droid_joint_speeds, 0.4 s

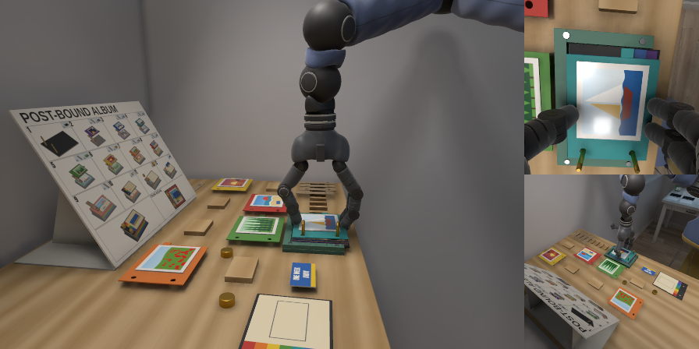R joints 122 51 -124 131 -72 11 -36, 572 -293 43, -3 -1 -100, -93 -36 3, 75, tips 0 -48 176, 15 50 178, -15 49 178. Torso joints 594. Base. Camera 347 365 295, 46 -85 -23, -88 -48 -1

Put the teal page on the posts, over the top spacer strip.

[0.00, 0.00, 0.00, 0.00, 0.00, 0.00, 0.00, 0.44, 0.000, -0.014, 0.003, 0.000, 0.008, 0.002, 0.000, 0.010, 0.000, 0.000, 0.000, 0.000, 0.000]
